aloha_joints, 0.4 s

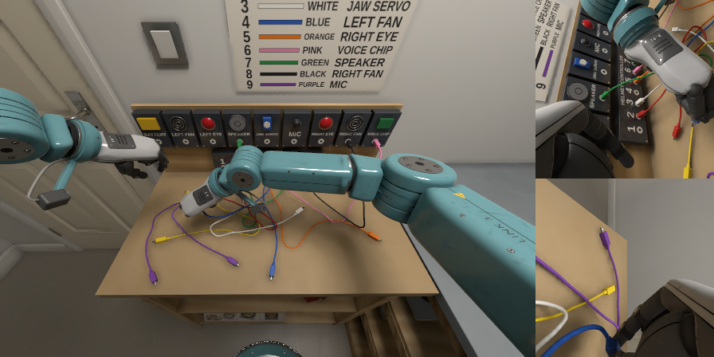R joints 87 4 -90 86 78 -39 -54, 476 183 80, 50 32 -80, -54 84 -1, 0, tips 13 40 123, 19 60 126, 6 36 72. L joints 137 73 -121 130 75 -49 1, 490 267 196, 34 24 -91, -58 82 -1, 11, tips 15 -28 124, 15 -65 126, 7 -43 74. Torso joints 239. Base. Head 0 46. Camera 177 0 494, 70 0 -72, 0 -100 0
[2.392, 1.272, -2.116, 2.265, 1.302, -0.859, 0.019, 0.11, 0.015, -0.028, 0.124, 0.015, -0.065, 0.126, 0.007, -0.043, 0.074, 1.513, 0.065, -1.569, 1.500, 1.366, -0.673, -0.944, 0.00, 0.013, 0.040, 0.123, 0.019, 0.060, 0.126, 0.006, 0.036, 0.072, 0.239, 0.000, 0.000, 0.000, 0.000, 0.801]

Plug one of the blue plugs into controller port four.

[2.392, 1.270, -2.116, 2.265, 1.301, -0.860, 0.021, 0.11, 0.015, -0.029, 0.125, 0.015, -0.065, 0.126, 0.007, -0.043, 0.074, 1.494, 0.388, -1.502, 2.062, 0.848, -0.896, -0.253, 0.00, 0.019, 0.064, 0.112, 0.020, 0.035, 0.116, 0.006, 0.035, 0.072, 0.239, 0.000, 0.000, 0.000, 0.002, 0.801]
